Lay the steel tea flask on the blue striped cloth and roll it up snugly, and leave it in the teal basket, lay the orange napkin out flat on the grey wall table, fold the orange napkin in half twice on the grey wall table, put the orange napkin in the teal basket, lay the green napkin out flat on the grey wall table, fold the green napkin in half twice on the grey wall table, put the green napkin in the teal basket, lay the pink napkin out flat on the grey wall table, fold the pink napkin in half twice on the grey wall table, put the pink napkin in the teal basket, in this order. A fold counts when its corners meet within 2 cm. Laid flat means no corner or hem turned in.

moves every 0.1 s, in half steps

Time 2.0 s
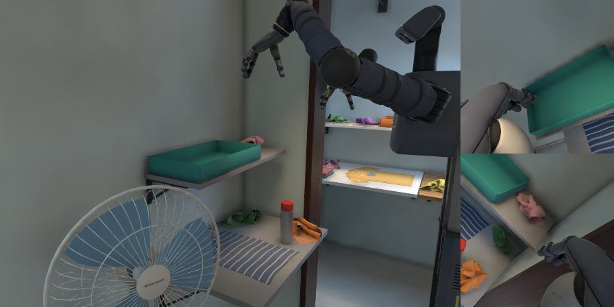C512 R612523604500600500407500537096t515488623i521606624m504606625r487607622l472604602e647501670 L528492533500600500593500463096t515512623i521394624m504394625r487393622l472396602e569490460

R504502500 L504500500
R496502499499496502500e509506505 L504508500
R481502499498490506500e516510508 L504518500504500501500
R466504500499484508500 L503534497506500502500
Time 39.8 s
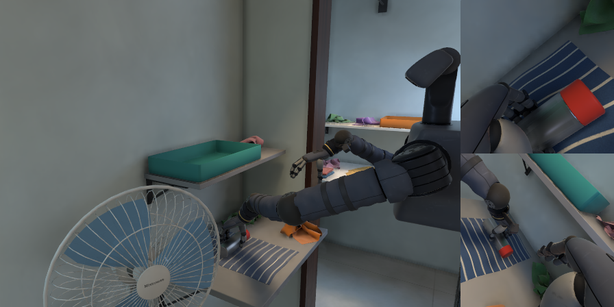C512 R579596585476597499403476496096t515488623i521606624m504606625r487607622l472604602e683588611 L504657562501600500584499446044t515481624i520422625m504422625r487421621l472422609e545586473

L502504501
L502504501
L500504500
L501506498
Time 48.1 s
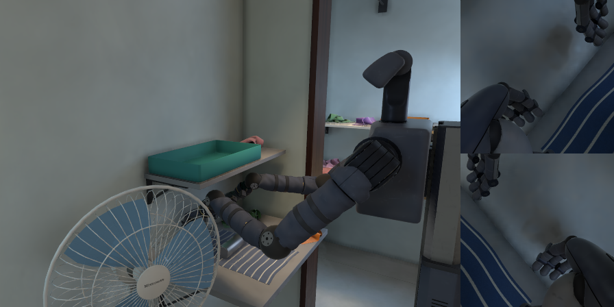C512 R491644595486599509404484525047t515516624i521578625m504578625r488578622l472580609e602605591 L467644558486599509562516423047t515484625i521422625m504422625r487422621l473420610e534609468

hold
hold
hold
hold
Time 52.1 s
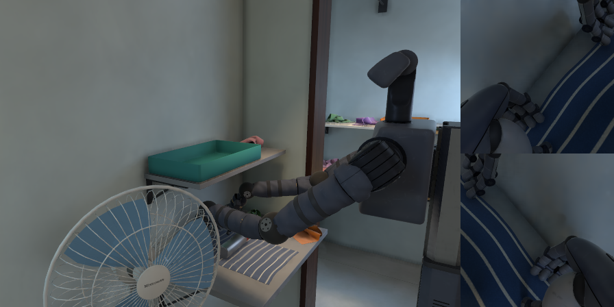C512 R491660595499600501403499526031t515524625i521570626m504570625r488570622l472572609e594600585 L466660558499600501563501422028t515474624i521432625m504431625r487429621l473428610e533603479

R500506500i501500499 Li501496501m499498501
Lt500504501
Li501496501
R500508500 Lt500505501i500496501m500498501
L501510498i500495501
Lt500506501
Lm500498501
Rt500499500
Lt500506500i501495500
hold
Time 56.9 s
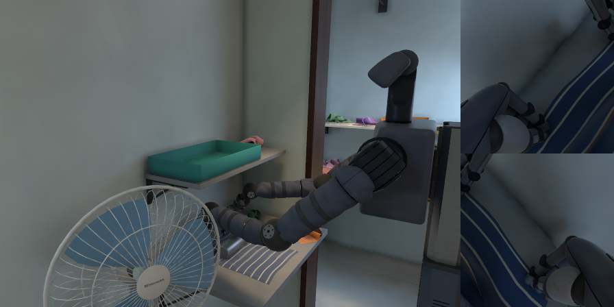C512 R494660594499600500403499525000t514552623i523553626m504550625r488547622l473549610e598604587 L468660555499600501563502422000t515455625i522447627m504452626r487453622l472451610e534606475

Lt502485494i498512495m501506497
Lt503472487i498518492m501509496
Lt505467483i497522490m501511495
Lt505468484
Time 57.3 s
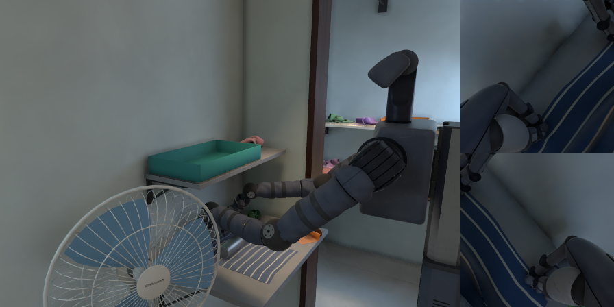C512 R495660594499600500403499525000t514552623i523553626m504550625r488547622l473549610e598604587 L469660556499600501563501422000t514452624i520447626m504453626r487453622l472451610e534606475

hold
hold
hold
hold
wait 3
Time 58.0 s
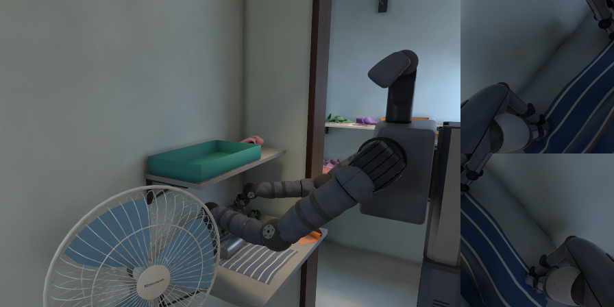C512 R494660594499600500403499525000t514552623i523553626m504550625r488547622l473549610e598604587 L468660555499600501563501423000t517452624i523447627m507453626r487453622l472451610e534606475

Rt505527485 Li496520491
R501510503t504519490i496485493m501494497r500502500l499502500 L500514500t502477489i497517493m497507496r500498500l500498500
R499510504t502504497i497491496m500498498r500504500l499503500 L500512500t500491496i497510496m497502498r500497500l500496500
R496508505t501487501i500506500m500507500r500509500l500510500 L499512502t499512501i497497499m498490500r500490500l500490500
Rt501491501i500498499m500502500r500504500l500504500 L497510503t499508501i496498500m500496500r500498500l500498500
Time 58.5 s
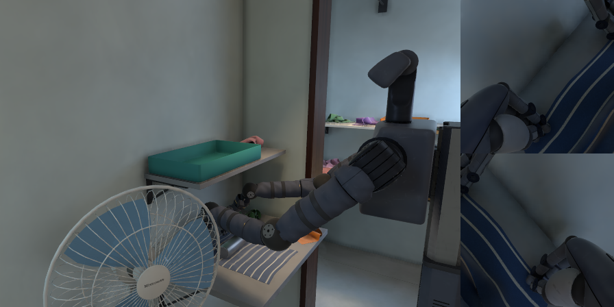C512 R494660594499600500403499525000t514549623i522554626m504551624r488551622l472553609e597603586 L468660556500600501563501422000t514450623i523449625m504452624r487449621l472447610e534606475

R496508505t501484502i500506500m500508501r500510500l500507500 L493510502t501515502i497492500m500489502r500492500l500495500
R493506506t501491502i499503500m500503501r500504500l500503500 L491508501t501511502i498494500m500493502r500498500
R493506506t501490500i499510499m500509500r500508500l500508500 Lt501518503i497486500m500486502r500492500l500493500
Rt500494501i499507500m500506501r500502500l500504500 L494508500t501514503i498491500m500492502r500498500l500496500
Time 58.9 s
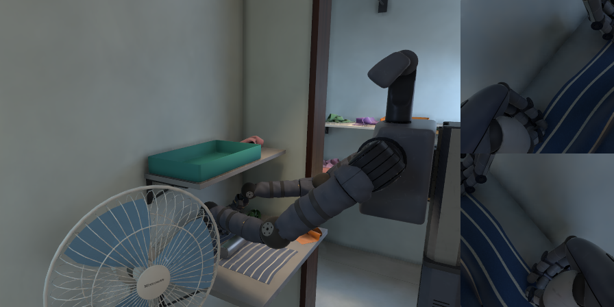C512 R493660595500600500403500526004t515538624i521557625m504557625r488559622l472560610e596602586 L468660556500600501563501422000t515456622i521443624m504446624r487443621l473441610e534605476

R497506503t500488501i499512500m500511501r500506500l500506500 L493508502t500514502i497487500m500489501r500493500l500494500
R495506502t499488501i499509500m500509501 L495508502t499510501m500493501r500496500l500495500
R495506502t499486501i500509500m501511501r500505500l500505500 L495508502t499514501i499488500m500489501r500494500l500493500
R496506500t498486500i500506500m501510500r500504500l500505500 L495508502t499515502i500490501m500489502r500495500l500494500
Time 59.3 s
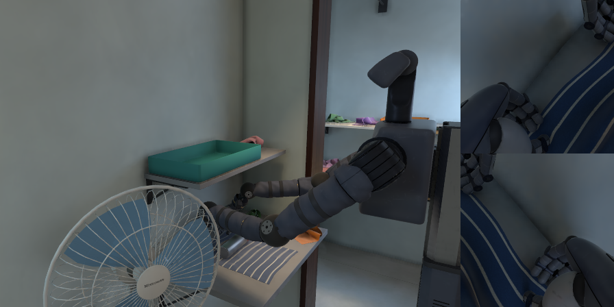C512 R492660595500600500403500526023t516530624i520569624m504566625r488565622l472567610e595602586 L467660557500600500563501422017t516467623i518432624m504437624r487436621l473434610e533604478

R496506500t499487501i501502501r500504500 L495508502t499514502i501491501m500489502r500495500
R497506503t499488500m500502500r500504500l501504500 L496510500t499515501i502493501m500489501r500495500l500496500
R497506503t499490501i501498501m499498501 L497510501t499515501m500490501
R497508503t498490500i500501500m499499500r500504500l500504500 L498510499t499516500i501501500m500494500r500496500l500495500
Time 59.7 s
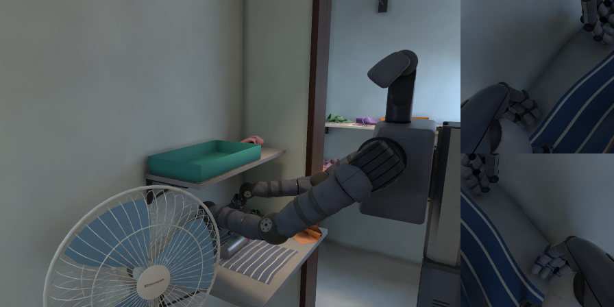C512 R492660595500600500403500526038t516519624i521571625m505573625r488570622l473572610e594601585 L466660558500600501563501422038t516477624i520423625m504425625r487430621l473429610e533603479

R499508502 Lt499507501i501499500r500499500l500498500
R504508500t497492500i500506500m500504500r500505500l500505500 L500510494t499500500i501500500m500499500
R506506500i500506500 L503510493t498500501i500501501m500501501r500496500l500496500
R506508500 L504510491t499498500m500501500r500499500l500500499
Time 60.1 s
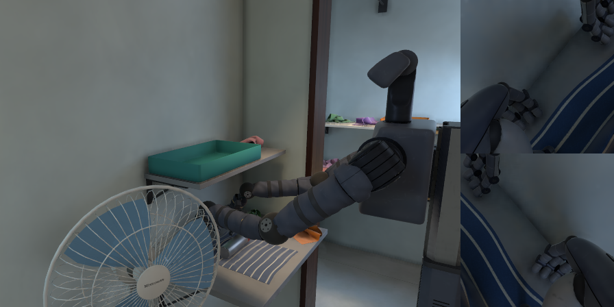C512 R492660595500600500403500526046t516514624i521575625m504574625r488575622l473577610e595601585 L466660557500600500563501423042t517480624i521423625m504423625r487428622l473425610e533603479

R504508501501500503500t497497500i500503500 L503512493501500503500t499494500i500504500m500503500r500501500
R504508501502500505500t497498500i500501500 L500512494503500503500t498503501i500501500m500502500r500498500l500498500
Rt497499501i500499500 Lt498505501i500501500
Rt497500501i500498500 Lt497507501
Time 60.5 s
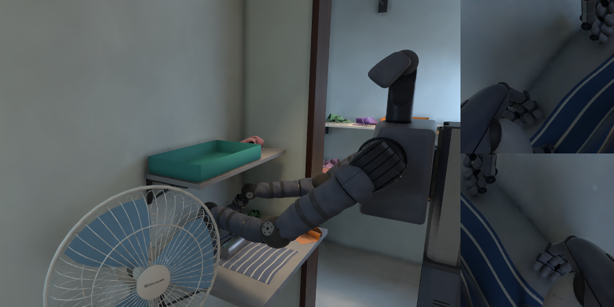C512 R492660595497600501403497526047t515515624i521577625m504575625r488576622l473577610e596603586 L467660557498600502563503423037t517477624i521425626m504425625r487425622l473423609e534605477

Rt497500501 L499512497t497508501
Rt497501500
Rt497501500 Lt497508501
Rt497502500 Lt497509500
Lt496509500
Rt497503500 Lt496509500
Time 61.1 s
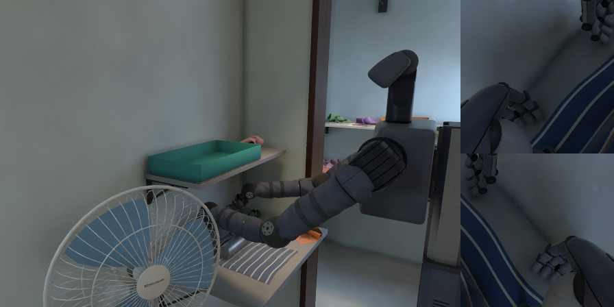C512 R492660595498600501403497526045t516516625i521575625m504575625r488576622l473577610e596602586 L467660557498600502563503423040t516480624i521425626m504425625r487424622l473422609e534605477

hold
Rt496503500
R499510502501500498500t496503500 L497512497497500497500
R499510504498500493500t496504500 L497512497493500495500t496507501
L497514497
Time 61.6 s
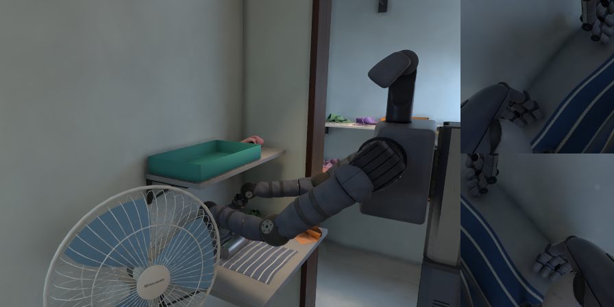C512 R493660595500600500403500526042t515518625i521575625m504575625r488576622l473577610e595601585 L467660557500600500563500423043t515483624i521425626m504425625r487424622l473422609e533604478

R499508504501498498500
Rt497502499 L498514495498500499500
Rt498502499i500498500m500498500r500498500l500499500 Lt498500500i500502500m500502500r500502500l500502500
Rt500505499i500499500m500499500r500495500l500495500 L497514497t500494499i500503499r500507500l500507500
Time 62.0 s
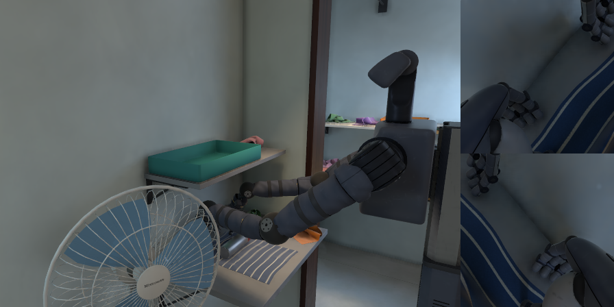C512 R492660595501600500403501525039t515521624i521575625m504575625r488575622l473577610e594601585 L467660557500600499563499423044t515484625i521426625m504425625r487425622l473423609e533603479

R497508503t501509499i500497500m500498500 L495514496t501486498i500507499m500503499
R494508504t501515497i500493499m500497499 L494514498t502476495i500512498m500506499
R494508504t501516496i500491499m500495499r500498500l500498500 L495512502t502470491i500515497m500508498r500503500l500503500
R495508502t501517495i499489498m500494499r500497500l500497500 L497512503t502477492i499514496m500509498r500504500l500504500
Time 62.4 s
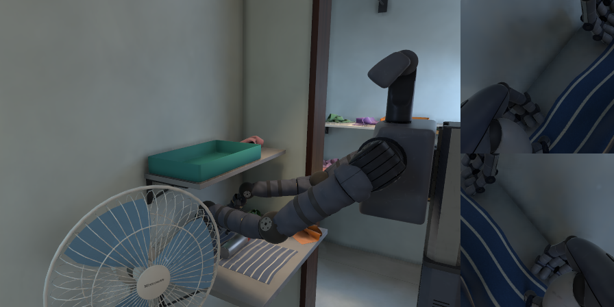C512 R491660595500600500403500525021t516535622i521570625m504571624r488570622l473572610e594600585 L465660558500600500563500423013t517462620i521436624m504432624r487431622l473429609e533603480

R497506501t501509498i499492499r500496500l500496500 L497510501t500493498i499508498m500506499r500506500l500506500
R497506501t501505499i500493499m500496500r500496500l500496500 L498508499t499507504i500500501m500503501r500506500l500506500
R496506500t500499501i500498500m500497500r500496500l500496500 L497508501t498518507i501493504m500498503r501500500l499500500
R496506500t500501501i500497500m500497500r500496500l500496500 L497510503t499513505i501492503m500496502r500502500l500502500
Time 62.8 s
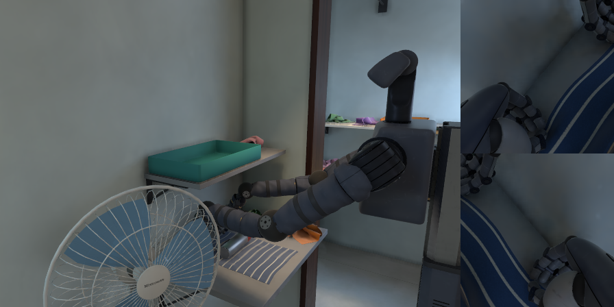C512 R491661596500600500403500525005t517544620i521562623m504566624r488566622l472568610e592599584 L465661558500600499563500423005t516460621i521443622m504438623r487437622l473435609e532602481

R496506500t499499501i500499500r500497500 L497512503t499509503i500494503m500498502r500499500l500499500
R493506502t500505498i500496499m500496499r500497500l500497500 L497514501t500503501m500498501r500504500l500504500
R493508502m500496500r500497500l500497500 L497514501t500497500i500499500m500500501
Rt500503499i500498500m500498500 Lt501491498i500502499m500502500
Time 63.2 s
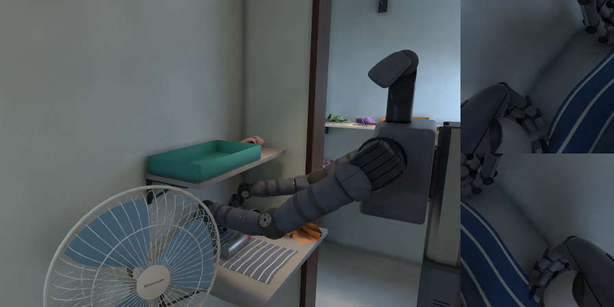C512 R490661596500600500403500525000t516546619i521558623m504561623r488561622l472563610e591598583 L465660559500600499563500423011t515465623i521441624m504436624r488440622l473437610e532601482

Rt500499501i500500501 Lt501493499i500501500m500501500
Rt500498502m500500501r500499500 L498514499
Rt499485505i501506503m500502503r500503500l500503500 Lt499511503i500495502m500499501r500496500l500497500
Ri501507503m500503502 Lt499513504i500493503m499499502
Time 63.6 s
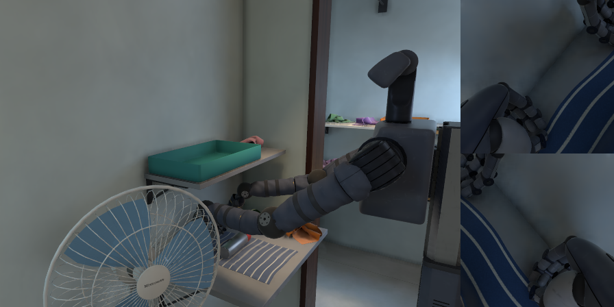C512 R489661596500600500403500525002t516542621i521558623m504561624r488561622l472563610e591598583 L464660559500600500563500423004t516459622i521443623m504438624r488440622l473438610e532600483

Rt499488503i501508503m500503502 Lt499515504i501492503l500497500
Rt499491502i500507502m500503502 Lt499513503i501492502m499499502
Rt499492502m500502501 Lt499512502m500499501
Rt499492502 Lt499511502i500494501
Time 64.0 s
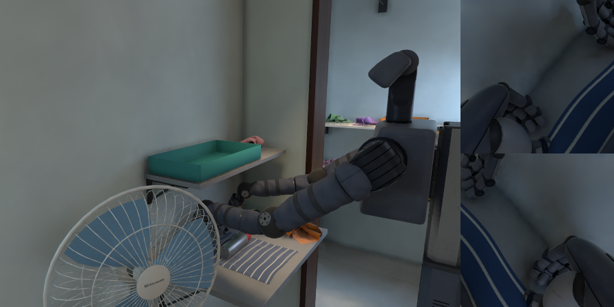C512 R489660596500600500403500525015t515533624i521563626m504563626r488563622l472565610e591598583 L464660559500600500563500423015t515468624i521437626m503438626r488437622l473435610e532600483

Rt499493501 Li500496501
Rt499493501 Lt499510502
Lt499509501m500499500
Rm499500500 Li500499501
Ri500502501 Li500499500m500500499
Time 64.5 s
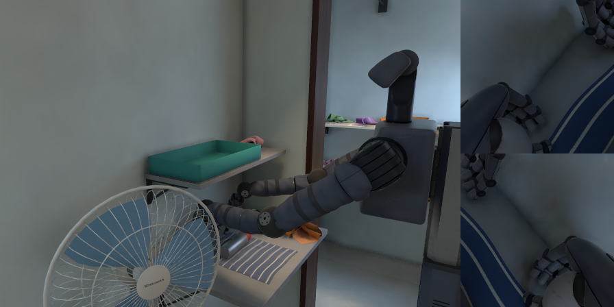C512 R489660596500600500403500525019t516530624i521564626m504564626r488563622l472565610e591598583 L464660560500600500563500423021t515472625i521435626m504437626r488437622l473435610e532600483

Rt498495501 Lt499506501i500499500
Ri500502500m500499499 Li500500499
Lt499504501i500501500
R502508501499500497500t498496501i500502500 L500514494499500497500t499504501
R504502500500500496500i500501500 L503508493497500497500t499503501i500502500
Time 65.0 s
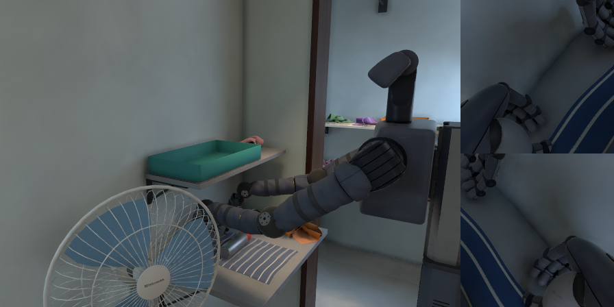C512 R490660596501600500403501525020t516529625i521565626m503563625r488563622l472565610e591598583 L464660559501600499563499423021t516472625i521435626m504437625r488437622l473435610e532600483

R513500494t497497501i500499500 L511506487497500497500
R523498485 L522504481t498502500i500503499
R529500481t498500500i500498500 L528504479t498501500i500503499
R529504481498500499500t499500499 L527506480t498500499
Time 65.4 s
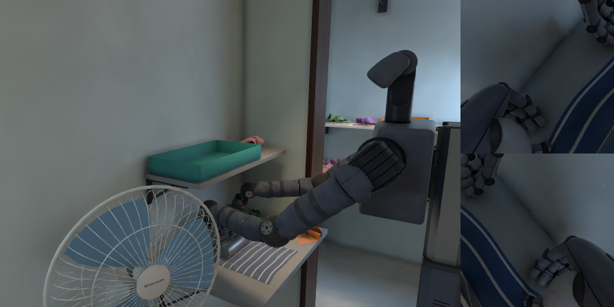C512 R495660593502600500403502525021t513528625i521564626m503563625r488563622l472565610e596602586 L469660556502600498563498423020t514472625i521438625m504437625r488437622l473435610e533605477

R518506488t501503499i500498499 L518510488i499500500
R507510494t502503499 L507512494t501500500i500499500
L501514496
Lt502500501
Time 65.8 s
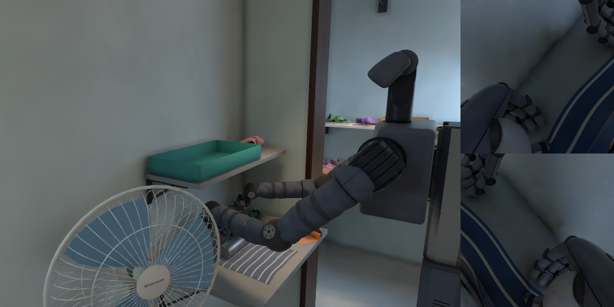C512 R496660592502600499403502526017t514530624i521563625m503563625r488563622l472565610e599604586 L471660555502600499563498423018t513470624i521437625m504437625r488437622l473435610e534607475

L501514498t502500501i500499501
Rt502501500 Li500500501
Lt502500500
R500510500
R500512500 Lt503499500
L501514498
L501512498i500499500
R500510500i500499501
Li500499500
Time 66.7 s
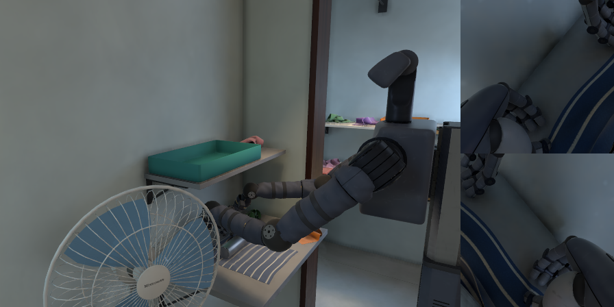C512 R496660592502600499403502525016t515531624i521562625m503563625r488563622l472565610e599605586 L471660555502600499563498423017t515469625i521438625m504437625r488437622l473435610e534607475

R497508503 L497510501
R494510504i501500500 L495510502i500499500
R491510507t499500500i501501500 L492510505
R488508508i501503500 L489510506
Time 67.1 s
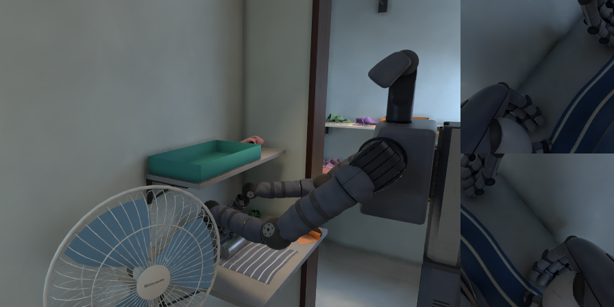C512 R495660592502600499403502525015t516531624i522560625m503563625r488563622l472565610e597604586 L470660556502600498563497423018t516471625i521437625m504437625r488437622l473435610e534606476

R487508510i500504501 L488510508t500498499
R486508509 L487510506t500497499
R488508508i499504501 L489510506
R488508508 L489508506i500498501
